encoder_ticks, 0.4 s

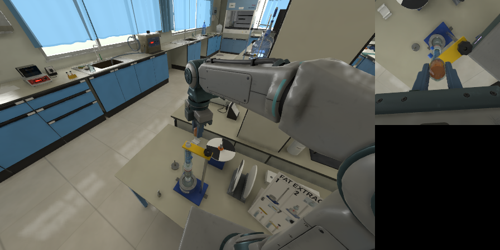R joints 66 2 111 103 -3 78 93, 342 259 496, 1 -1 -100, -73 -68 0, 29. Torso joints 566. Base. Camera 2 179 844, 70 25 -67, 34 -94 0
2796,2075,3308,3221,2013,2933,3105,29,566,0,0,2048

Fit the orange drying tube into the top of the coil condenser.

2779,2025,3301,3199,2064,2935,3105,0,566,0,0,2048
